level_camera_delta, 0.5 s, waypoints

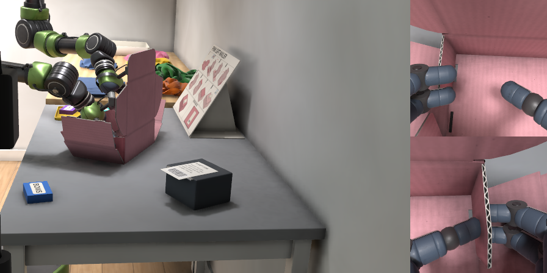R -222 468 1418, 55 77 -33, -26 -21 -94, 0, tips 0 -5 125, 12 10 130, -12 7 131. L -196 407 1601, 60 79 -11, -28 8 -96, 40, tips 0 29 129, 12 -28 131, -12 -28 131. Base. Camera 1284, 2 28 96, 100 -7 0

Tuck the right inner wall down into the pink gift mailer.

R497510501500500502500t500511493i500487494m500488492 L491483509483501458499t500500500i500500500m500500500 B500500500
